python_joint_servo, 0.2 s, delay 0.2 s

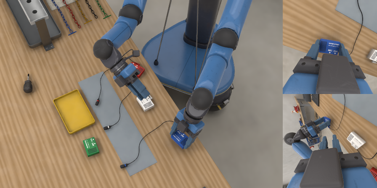R joints -6 59 64 52 -90 29, 749 30 126, 25 82 -52, 2 -55 -84, 20. L joints 2 72 36 9 -91 -24, 816 211 41, 30 -15 -94, -40 -92 2, 64. Torso joints 448. Camera 1475 365 1498, -46 -22 -86, -41 91 -1
right.servo_j([-0.104, 1.022, 1.114, 0.903, -1.574, 0.499])
right.gripper.move(0.020)
left.servo_j([0.043, 1.257, 0.637, 0.161, -1.591, -0.425])
left.gripper.move(0.064)
torso.move(0.448)

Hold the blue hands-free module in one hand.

right.servo_j([-0.127, 1.030, 1.091, 0.890, -1.548, 0.499])
left.servo_j([0.034, 1.261, 0.663, 0.149, -1.648, -0.175])
left.gripper.move(0.055)
